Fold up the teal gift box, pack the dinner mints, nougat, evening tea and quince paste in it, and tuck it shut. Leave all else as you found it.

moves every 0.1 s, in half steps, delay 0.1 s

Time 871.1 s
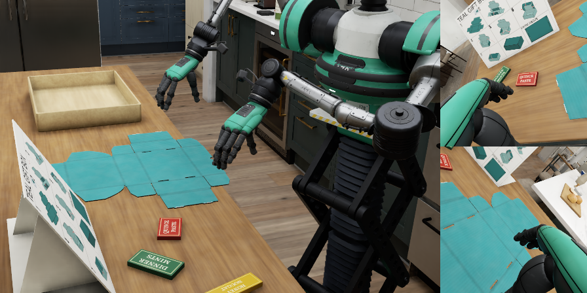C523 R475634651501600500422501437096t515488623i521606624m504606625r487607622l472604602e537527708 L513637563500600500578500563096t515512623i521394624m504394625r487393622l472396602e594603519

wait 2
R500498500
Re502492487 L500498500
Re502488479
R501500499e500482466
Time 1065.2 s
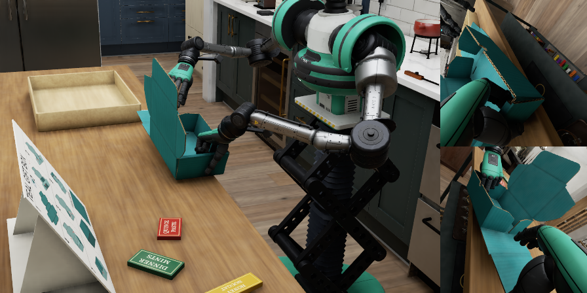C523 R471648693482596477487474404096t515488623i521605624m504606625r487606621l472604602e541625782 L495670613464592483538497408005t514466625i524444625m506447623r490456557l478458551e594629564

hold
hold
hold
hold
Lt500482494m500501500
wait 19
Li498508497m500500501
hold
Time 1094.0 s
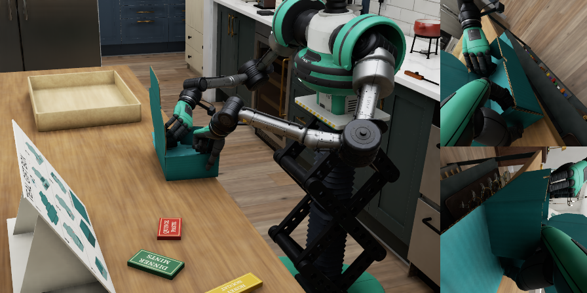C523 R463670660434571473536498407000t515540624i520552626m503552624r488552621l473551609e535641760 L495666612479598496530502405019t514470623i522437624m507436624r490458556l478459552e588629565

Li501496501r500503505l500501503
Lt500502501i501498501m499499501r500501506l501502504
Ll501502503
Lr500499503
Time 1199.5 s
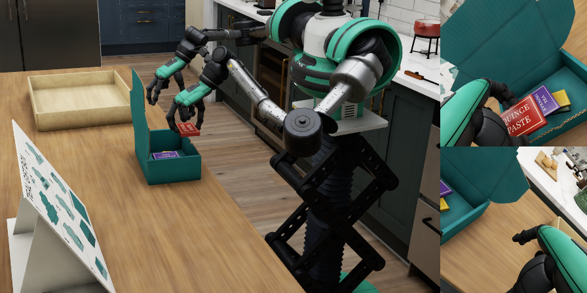C523 R462644689500600501411500455096t515488623i523603625m506606625r490540566l479539560e527605773 L480641622500600500596500529049t515485624i523421625m506421625r490458556l478459551e553623565

L476510512
L462518521
L450526526
L452538522
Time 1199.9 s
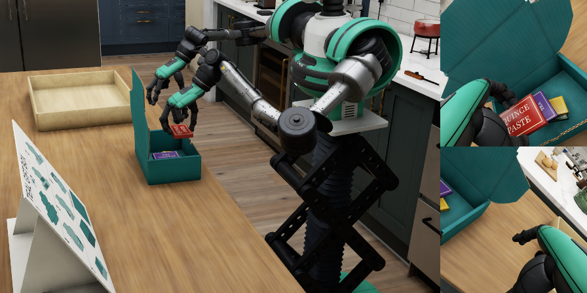C523 R462644689500600501411500455096t515488623i523603625m506606625r490540566l479539560e527605773 L474644625500600500596500529049t515485624i523421625m506421625r490458556l478459551e551623568

L460550511
L473560501
L484560498
L494552497
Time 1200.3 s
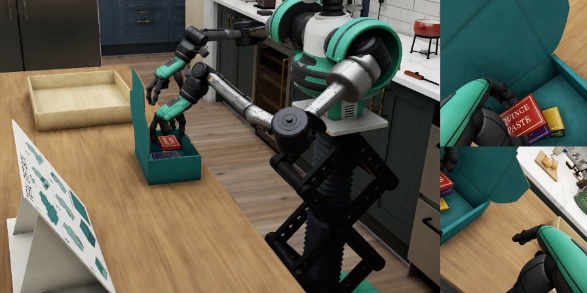C523 R462644689500600501411500455096t515488623i523603625m506606625r490540566l479539560e527605773 L466657627500600500596500529049t515485624i523421625m506421625r490458556l478459551e549626574

L499538499
L499524499e506502497
L500512500t502473494i499514498m501513497r500499500
L501504499t500491499i499505500m500504499
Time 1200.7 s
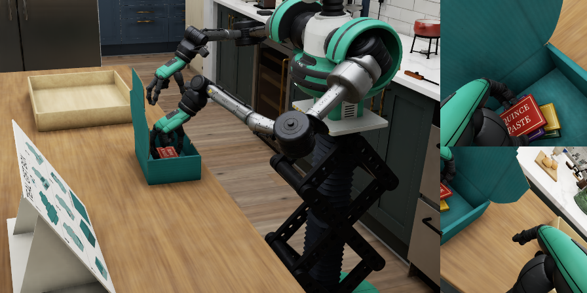C523 R462644689500600500411500455096t515488623i523603625m506606625r490540566l479539560e527605773 L465663627500600500596500529049t515485624i523421625m506421625r490458556l478459551e550627574

Lt500501500i500499500m499500500r500501500
Lt500501500i500499500m499499500r500501500
Lt500501500i500498500m500498500
Lt500502500i500498500m500498500
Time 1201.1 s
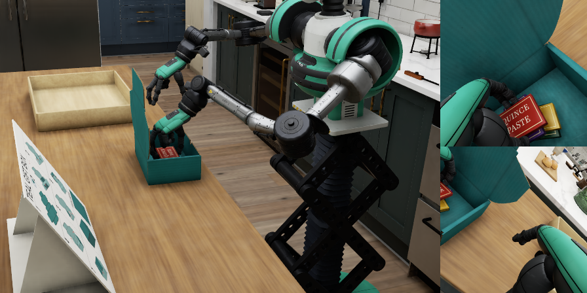C523 R462644689500600500411500455096t515488623i523603625m506606625r490540566l479539560e527605773 L465663627500600500596500529053t515488624i523419625m506419625r490458556l478459551e550627574

Lt500506500i500494500m500494500r500500501l500501501
Lt500507500i500492500m500491500r500502503l501502503
Lt500504500m500491500r500501506l501501505
Lt500501500i500499500m501493500r500501504
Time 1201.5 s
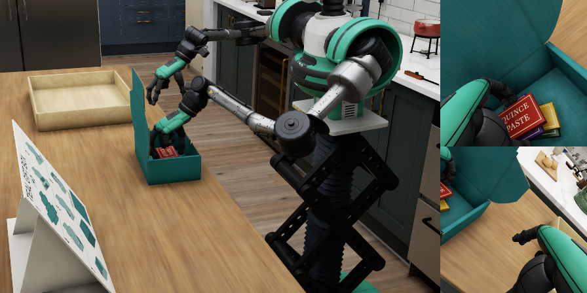C523 R462644689500600501411500455096t515488623i523603625m506606625r490540566l479539560e527605773 L466664627500600500596500529068t515494624i523411626m506411625r490460560l479461554e550628574

Lt500499500i500502500m501497500l500500502
Li500503500m500503500r500500502l500500502
Lm500505500r500500502
Lr500500502l500500502
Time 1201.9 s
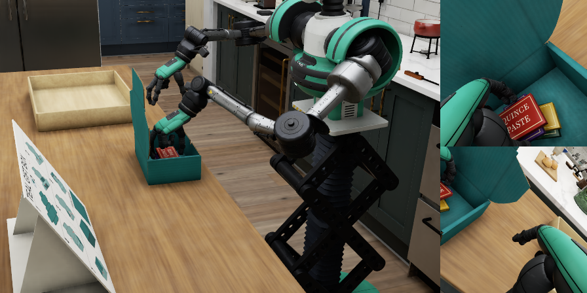C523 R462644689500600501411500455096t515488623i523603625m506606625r490540566l479539560e527605773 L465664627500600500596500529066t515493624i523413625m506410625r490460562l478461557e550628574

Li500502500r500500502l500500502
Lm500502500r500500502
Lr500500502
Li501500500
hold
Lm500502500
hold
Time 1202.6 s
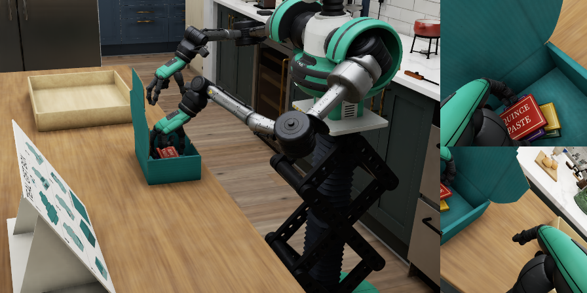C523 R462644689500600501411500455096t515488623i523603625m506606625r490540566l479539560e527605773 L465663627500600500596500529064t515493624i524415625m506414625r490460566l478460559e550628574

Li500499500
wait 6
Lm499501500
hold
hold
hold
hold
Lm501501501
hold
hold
Lm500501500
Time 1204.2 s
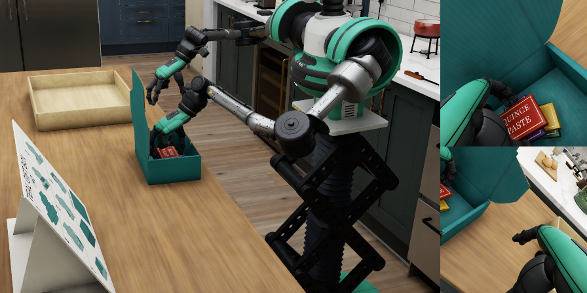C523 R462644689500600501411500455096t515488623i523603625m506606625r490540566l479539560e527605773 L465663627500600500596500529064t515493624i524414625m506414626r490460566l478460559e550628574

hold
Lm500501499
hold
hold
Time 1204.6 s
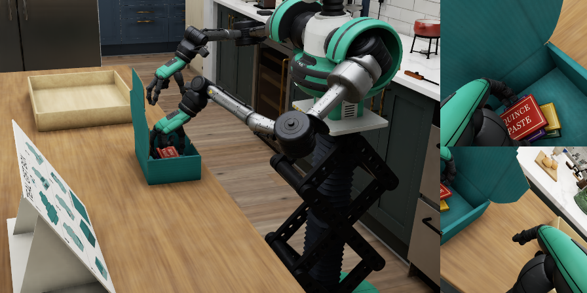C523 R462644689500600501411500455096t515488623i523603625m506606625r490540566l479539560e527605773 L465663627500600500596500529064t515493624i524414625m506414625r490460566l478460559e550628574

hold
hold
hold
hold
hold
hold
hold
Lm501500500
Lm501500500
Lm500499500
Lm499500500
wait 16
L500490500
L503476500
L511456500
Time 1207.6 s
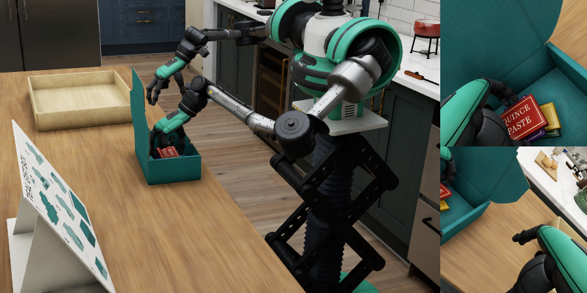C523 R462644689500600501411500455096t515488623i523603625m506606625r490540566l479539560e527605773 L465663627500600500596500529064t515493624i524414625m506414625r490460566l478460559e550627574

L524444496
L547442488501500499500
R501500496 L565448475504500499500t500503500i499497500m500497500
R506500480500498500500 L566460453513506502500t500508500i499491500m500491500e557494433
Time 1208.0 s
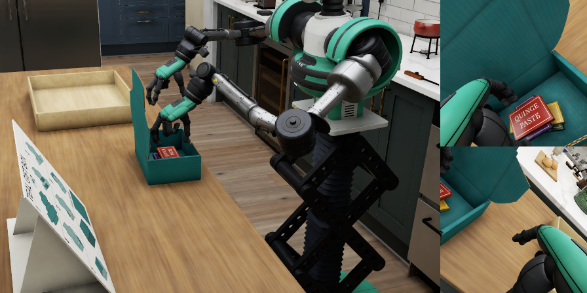C523 R462644689500600500411500455096t515488623i523603625m506606625r490540566l479539560e527605773 L471652626500600501596500529064t515493624i524414625m506414625r490460566l478460559e551625570

R512498461500494500500 L554472430523510503500t500514500i500487500m500486500
R518498432501490499500 L543482410531514503500t500516499i500487500m500484500
R522500411503488497500 L536488400537516503500
R524498398503486497500 L534488394538516505500i500494499
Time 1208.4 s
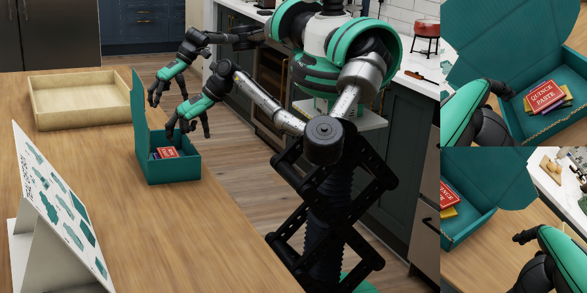C523 R464644681501600501413501451096t515488623i523603625m506606625r490540566l479539560e523611768 L483645613498599516597499522093t515508624i524400626m506399625r490460566l478460559e568624554

R525498397501486499500 L532488396540516506500i500497499
R528498397500486497500e453530418 L532488398540516506500
R528498397500486497500 L528488403538514505500
R525500400501486499500 L521488421530510505500
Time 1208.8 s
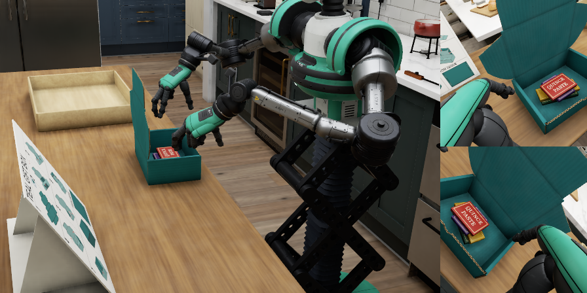C523 R471643657503600502419504441096t515488623i523603625m506606625r490540566l479539560e510621746 L491642590498589546600498508096t515512623i524396625m506394625r490460566l478460559e598613540

R524500404501486499500 L512492444521506504500
R519500425501490499500 L498500466520502503500
R513502451500492500500 L482506476521496502500
R506514477 L466510474527492502500
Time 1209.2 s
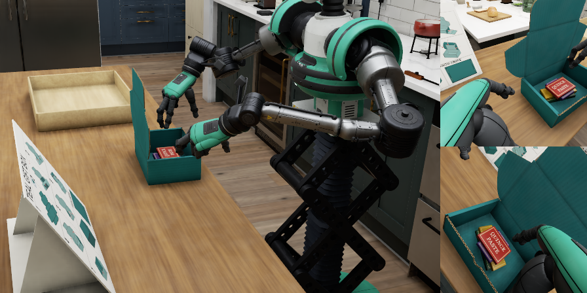C523 R476644638504600504425506434096t515488623i523603625m506606625r490540566l479539560e506624731 L492641579497579561600501504096t515512623i524396625m506394625r490460566l478460559e601612540

R501532493 L454512467535490502500
R500550500 L445514467540488503500
R500560500 L442516473538486505500
R500556500 L436516489530486505500
